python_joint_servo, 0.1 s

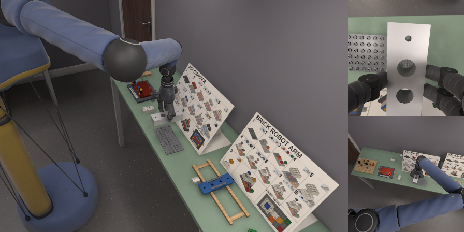R joints 87 84 -110 115 -70 -11 51, 507 -603 128, 0 -1 -100, 37 93 -1, 45, tips 0 -35 176, 15 33 178, -15 33 178. Torso joints 912. Base. Camera -207 -1364 1004, 54 54 -65, 73 -69 4
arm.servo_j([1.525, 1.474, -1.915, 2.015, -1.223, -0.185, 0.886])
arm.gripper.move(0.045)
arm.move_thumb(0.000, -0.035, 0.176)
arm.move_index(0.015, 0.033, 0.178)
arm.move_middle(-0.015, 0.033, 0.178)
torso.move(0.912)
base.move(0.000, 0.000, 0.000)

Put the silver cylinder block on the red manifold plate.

arm.servo_j([1.519, 1.390, -1.904, 2.059, -1.242, -0.198, 1.188])
arm.gripper.move(0.031)
arm.move_thumb(0.000, -0.002, 0.162)
arm.move_index(0.015, 0.007, 0.169)
arm.move_middle(-0.015, 0.006, 0.170)
